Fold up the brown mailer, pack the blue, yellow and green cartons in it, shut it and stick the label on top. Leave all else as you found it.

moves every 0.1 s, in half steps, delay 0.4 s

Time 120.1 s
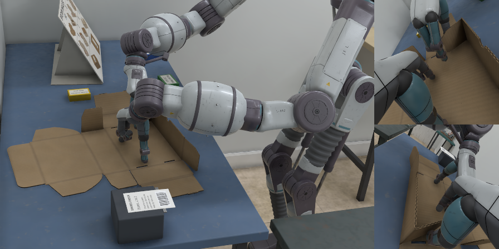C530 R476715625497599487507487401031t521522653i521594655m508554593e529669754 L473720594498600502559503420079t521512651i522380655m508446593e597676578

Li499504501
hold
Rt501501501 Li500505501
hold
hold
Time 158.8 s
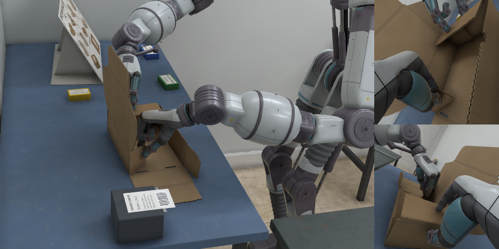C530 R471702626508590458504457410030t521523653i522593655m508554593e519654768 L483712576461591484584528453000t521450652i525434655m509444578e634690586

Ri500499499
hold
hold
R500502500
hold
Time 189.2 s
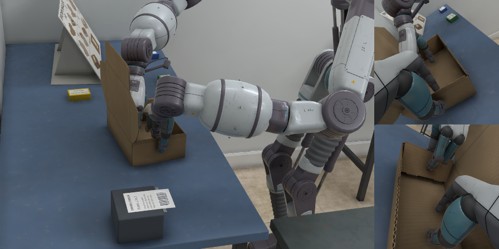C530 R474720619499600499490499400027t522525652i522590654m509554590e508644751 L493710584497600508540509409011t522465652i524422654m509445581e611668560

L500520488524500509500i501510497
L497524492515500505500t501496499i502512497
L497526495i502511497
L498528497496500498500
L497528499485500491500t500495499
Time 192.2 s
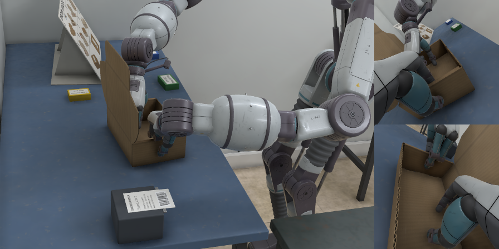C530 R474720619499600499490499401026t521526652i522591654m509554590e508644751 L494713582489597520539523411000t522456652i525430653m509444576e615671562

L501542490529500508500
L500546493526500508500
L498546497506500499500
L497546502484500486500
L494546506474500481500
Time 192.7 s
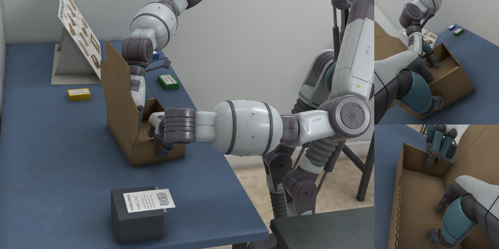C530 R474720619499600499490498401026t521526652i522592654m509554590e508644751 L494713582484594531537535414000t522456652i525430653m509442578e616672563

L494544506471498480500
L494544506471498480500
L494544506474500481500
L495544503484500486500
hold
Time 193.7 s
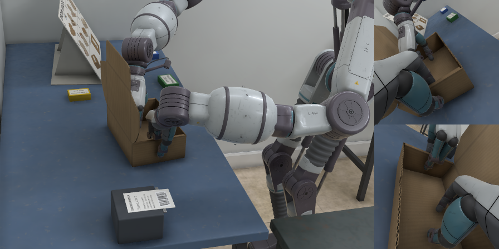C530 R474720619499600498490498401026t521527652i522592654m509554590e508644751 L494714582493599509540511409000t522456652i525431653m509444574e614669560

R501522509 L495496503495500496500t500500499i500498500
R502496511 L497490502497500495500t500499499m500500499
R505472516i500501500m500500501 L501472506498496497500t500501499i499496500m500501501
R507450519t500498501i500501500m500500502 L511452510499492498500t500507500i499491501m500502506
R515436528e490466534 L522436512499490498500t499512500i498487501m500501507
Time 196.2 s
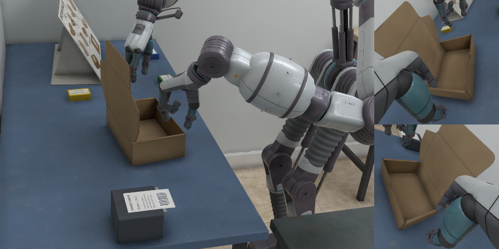C530 R473686652500600500456500410030t522523653i522593655m509554592e510629786 L506686578500600500586500448030t522477653i522407655m508446593e634665551

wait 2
Lt500501500i500498500m500500501
Lt499509502i501489502m499498514
Lt499522501i502481501m498488538
Lt500527500i504474500m498453555
Lt501526497i504479498m498429543
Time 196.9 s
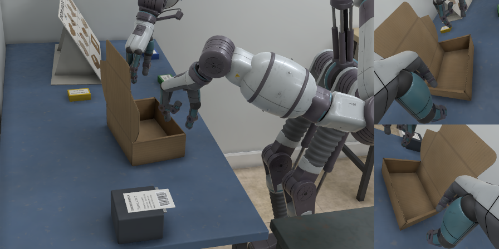C530 R474687652500600500456500410030t522523653i522593655m509554592e511629787 L507686579500600500586500448030t522477653i522407655m508446593e635665551

Li506484497m499440520
Lm500472502
Lt500503499m500490499
hold
hold
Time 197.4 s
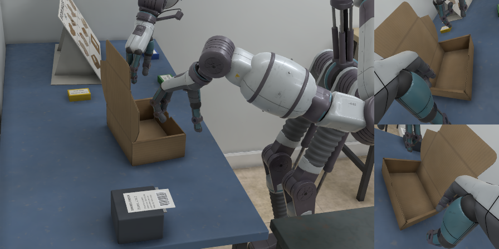C530 R474687652500600500456500410030t522523653i522593655m509554592e511629787 L507686579500600500586500448106t521509653i526377655m506388655e635665551

Rt500499500i500502500m500500501
Rt500492502i501510502m499501512
Rt500481502i504524502m498512538
Rt500472500i505527500m497546556
Rt500477499i507523497m498571545
Rt500485498i505513497m499560520
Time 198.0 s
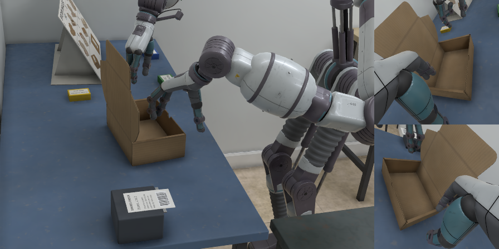C530 R474687652500600500456500410032t522522653i522594655m509554593e511629787 L507686579500600500586500448119t522514652i530370653m505370654e635665551

Rt500491498
Rm500511499
hold
Ri500499500m500499500 Lt500494501i500501500m500501500
R489506516500506500500t500503501i500496501m500495500 L503490489500492500500t500491501i500504501m500505500
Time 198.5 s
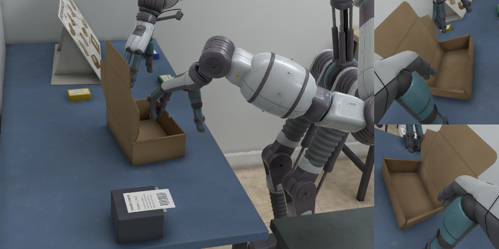C530 R474687652500600500456500410116t522490653i530628654m506624655e511629787 L507686579500600500586500448119t522514652i530370653m505370654e635665551

R472512538500514500500t500506501i500495501e510494527 L506474475500478500500t500489501i500507501m500508500
R456516558500522500500t500505501m500501500e516492537 L506464468500470500500t500489500i500509500m500510500
R444518572500528500500t500506501i500497501m501500500e521496541 L508462467499470498500t500489500i500510500m500510500
R430518569500532500500t500501500i500499500m500498500e517498532 L507460465499470498500t499489500i500509500m500511500
R418516558500532500500t500503501m500499500 L507462465500468500500t499490500i500510500m500511500
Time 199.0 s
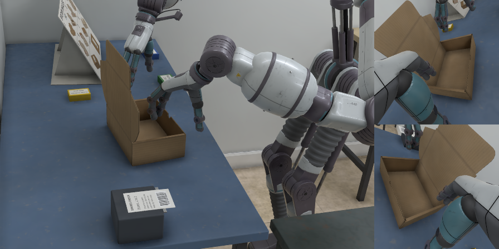C530 R472688654500600500453500412118t521488652i530626654m506627655e511630787 L507685577500600500588500453113t522506653i530373654m506373654e635665551

R406506542500532500500t500498500i500501499m500498500 L503474475500478500500t500492500i500510500m500511500
R401504530501532502500t500499500i500501500m500498500 Lt500494500i500510500m500510500
R400502524501532502500 L499500498500498500500t500496500i500505500m500505500
R399500523501532502500e482500467 Lt500497500i500505500m500505500
R400504522501532502500i500499500e480500463 L501500502t500499500i500501500m500501500
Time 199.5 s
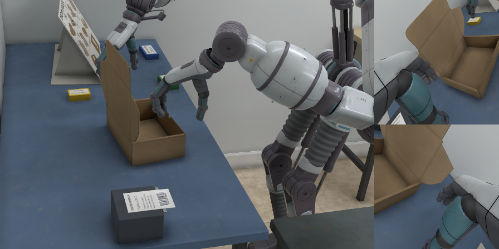C530 R454692671500600500431500427109t522494654i530623655m506625655e515628796 L509674568500600500598500480079t521489653i530390655m506391654e638662549

R404512519501534502500e481506458 Lt500501500
R430532515501532502500e490518461 Lt500501500i501500500
R458546507502526503500e499524468 Lt500496500i500503500m500502500
R485542502502516503500e502522480 Lt500498500i500502500
R497520499 Lt500497500i500502500m500501500
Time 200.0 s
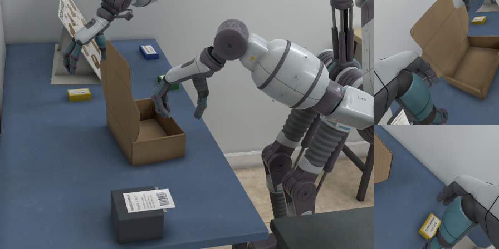C530 R426693678501600500413501451110t522493654i530623655m506624655e511629789 L509674567500600500598500482065t521484653i529398655m506399654e638662548

R500502500499502503500 Lt500501500m500501500
hold
Lt500501500
hold
hold
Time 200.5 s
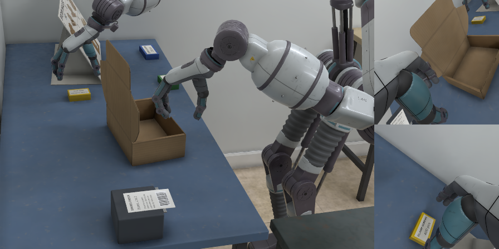C530 R418700680500600500406500467110t522493654i530623655m506623655e510633782 L509674567500600500598500481062t521482653i530400655m506400654e638662548

R499500498
R499496498 L497496499
R499496498
L499498498
hold
hold
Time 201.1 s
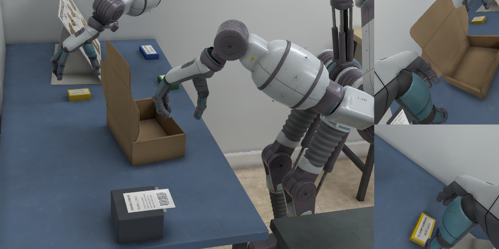C530 R418700679500600500406500467110t522493654i530623655m506623655e510633782 L509674567500600500598500481062t521483653i530401655m506401654e638662548

R498528501m500499500
R498556504t500503500i500497500m500496500
R499572503t500504500i500496500m500495500
R498566501i500496500m500495500
R500554500t500503500i500497500m500495500e504514488
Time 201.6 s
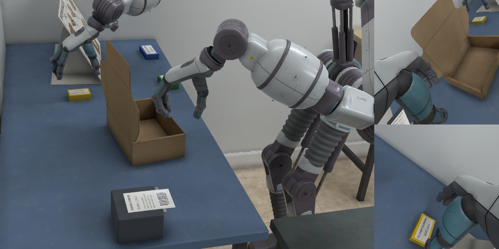C530 R418700679500600500406500467110t522493654i530623655m506623655e510633781 L509673567500600500598500481062t521483653i530401655m506401654e638662548

R501542502t500503500i500497500m500495500e504510491
R498518501t500503500i500497500m500495500
Rt500503500i500497500m500495500
Rt500503500i500497500m500495500
R500500500i500497500m500495500
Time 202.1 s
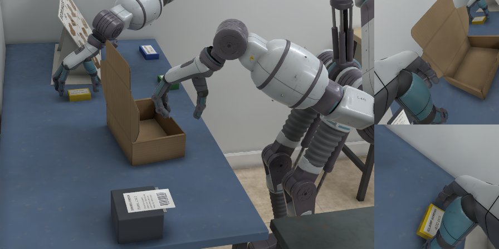C530 R418717680500600500406500467098t522498654i530617655m506616655e512639778 L509673567500600500598500481062t521483653i530401655m506401654e638662548

Rt500502500i500497500m500495500
Rt499502500i500497500m500495500
Rt499502500i500497500m500495500
Rt500502500i500497500m500495500
Rt500502500i500496500m500495500
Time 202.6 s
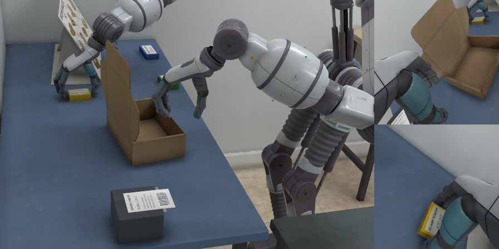C530 R418719680500600500406500467087t522503654i530612655m506608655e512640777 L509673567500600500598500481062t521483653i530401655m506401654e638662548

Rt500502500m499500500
Rt500502500i500496500m500501500
Rt500502500i500496500
Rt500503500i500496500
Ri500496500
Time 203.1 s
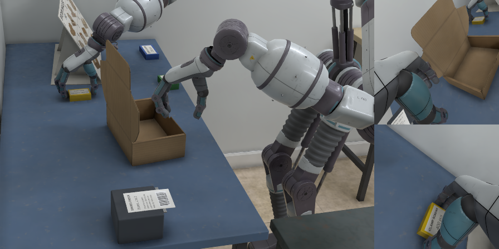C530 R418719680500600500406500467078t521506654i530607655m506601655e512640777 L509673567500600500598500481062t521483653i530401655m506401654e638662548

Rt500498500i500496500
Ri500500499
Rt500504500i500498500m500498500
Rt501509500i500496500m500497500
Rt501513500i500493500m500496500
Rm500497499
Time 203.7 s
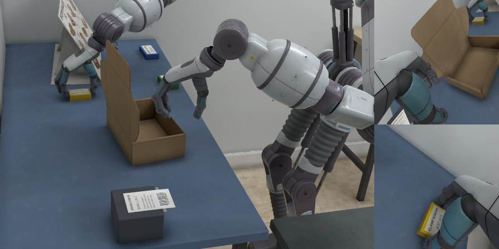C530 R418719680500600500406500467075t521507654i530601655m506602655e512640777 L509673567500600500598500481062t521483653i530401655m506401654e638662548

Rt500512499i500492499m500495499
hold
Ri500492499
hold
R500498500
R500490500
R500476500
R500454500
R500434500
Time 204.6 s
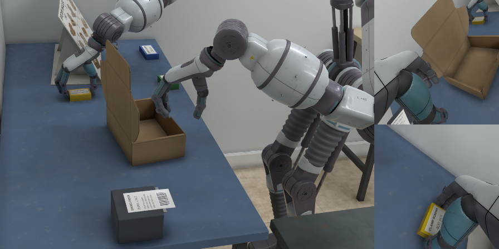C530 R418719680500600500406500467070t521509653i530600654m506600654e512640777 L509673567500600500598500481062t521483653i530401655m506401654e638662548

R500412500500498500500
R509404499e488458522
R538416493501498497500e494464528
R567440487501498497500e504480533
R591470484e514498534
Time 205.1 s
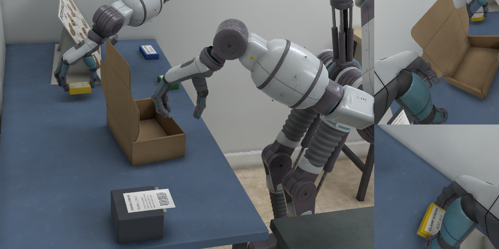C530 R418710680500600500406500467070t521509653i530600654m506600654e512637780 L509673567500600500598500481062t521483653i530401655m506401654e638662548

R602486482500498500500e519506531
R606498481e520510528
R607502479501498497500e517512520
R601502466501496497500e510516501
R590498447e500520481
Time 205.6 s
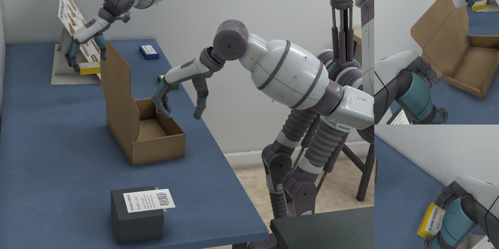C530 R431691677500600500406500465070t521509653i530600654m506600654e512631788 L509673567500600500598500481062t521483653i530401655m506401654e638662548

R572502427e489526452
R554502408502498499500e479528428
R543498398e476524416
R540502398501498497500e479526412
R537498400499498498500e482522410 L500500500
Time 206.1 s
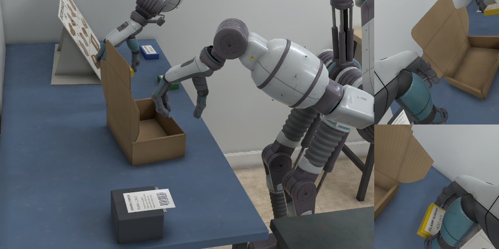C530 R458691669499600500407499463070t521509653i530600654m506600654e515635791 L509673567500600500598500481062t521483653i530401655m506401654e638662548

R538500401500496500500e485520408
R540498400e487518407
R540500400e491516405
R538498399498498501500e495514404
R537498400e499510404
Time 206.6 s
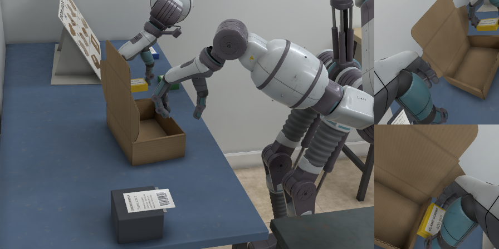C530 R470691643501600500408501462070t521509653i530600654m506600654e510642768 L509673567501600500598499481062t521483653i530401655m506401654e638662548

R540502400500498500500e503510402
R537510407e509512408
R525544433e518522437
R516580464498498501500t502512500e524532471
R507596489e526538493
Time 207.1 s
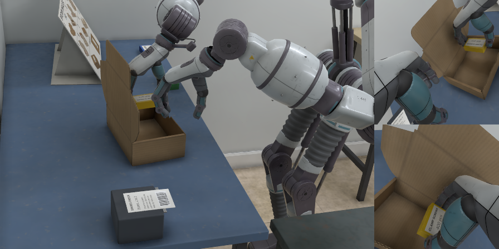C530 R481691616500600500408501460070t521509653i530600654m506600654e508646742 L509673567500600500598500481062t521483653i530401655m506401654e638662548

R500592500e524534501
R499574503e519526505
R500552504e515518505
R501526502
R501508502
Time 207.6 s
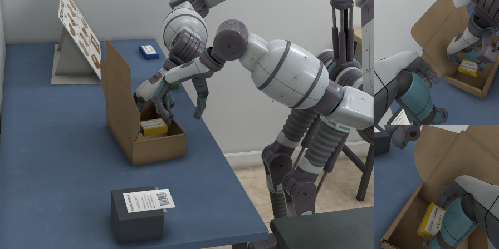C530 R487706600501600501409501459070t522509653i530600654m506600654e513652727 L509673567500600500598500481062t521483653i530401655m506401654e638662548

hold
hold
hold
hold
R500502500t500506500i500496500m500498500
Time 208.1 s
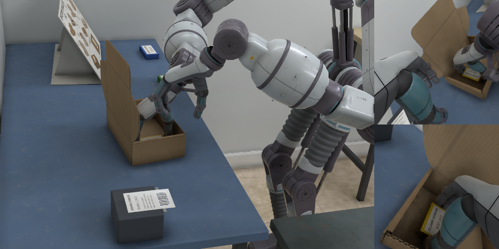C530 R487718600500600500409500459070t522509653i530600654m506600654e517656727 L509673567500600500598500481062t521483653i530401655m506401654e638662548

Rt500499500i500499500m500499500
Ri500501500m500501500
hold
Rt501500500i500501500m500502500
R500496500t500499500i500501500
R498470501t500495500i500506500m500505500
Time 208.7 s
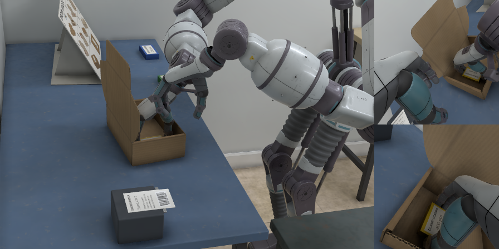C530 R487719601500600500409500459072t522507653i530600655m506600655e517657728 L509673567500600500598500481062t521483653i530401655m506401654e638662548

R497440499t499492500i500512500m500511500
R500414500i500512500m500512500e474468500
R501404506t500497500i500507500e472462503
R502408529t500501500m500503500e474466526
R502426557t500502500e479474550
R506460586e489488577
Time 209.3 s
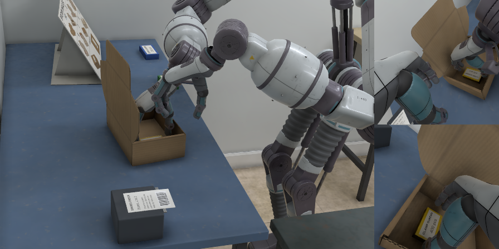C530 R487710601500600500409500459089t522501653i530610655m506609655e515655728 L509673567500600500598500481062t521483653i530401655m506401654e638662548

R506484602502502499500e498494595
R509498610e506498605
R509502610e511496609
R508504608e515492608
R508502608e520486608
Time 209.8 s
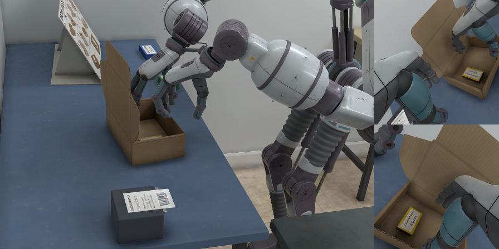C530 R488691615500600500409500459093t522501653i530615655m506614655e509648739 L509673567500600500598500481062t521483653i530401655m506401654e638662548

R509502610e522482608
R509502610e527478608
R508500608502502499500e531474608
R508500608e536468607
R510502607e540464607
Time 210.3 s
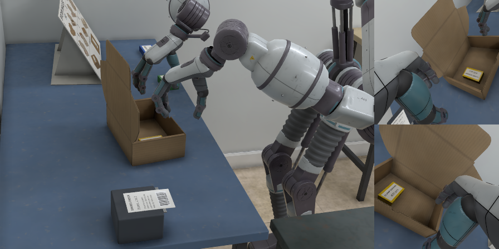C530 R490691644500600500409500459093t522501653i530615655m506614655e513646768 L509673567500600500598500481062t521483653i530401655m506401654e638662548

R510502607e546460605
R508498608499502498500e550454603
R508500608e553446601
R510502607e557442596
R507498606e563434590
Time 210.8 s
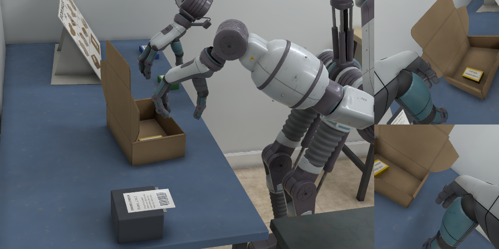C530 R493691674500600500408500460093t522501653i530615655m506614655e522638797 L509673567500600500598500481062t521483653i530401655m506401654e638662548

R509506605e566432584
R509516598e563438572
R506536571502502499500e545464545
R503548538
R500534514
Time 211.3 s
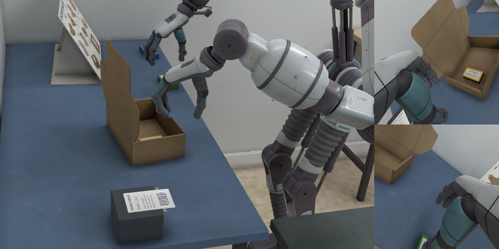C530 R495691703500600500408500461093t522501653i530615655m506614655e537623825 L509673567500600500598500481062t521483653i530401655m506401654e638662548

hold
R497500499
R500500500
R500506500t500502500i500498500m500498500
R501530502t500505500i500495500m500495500
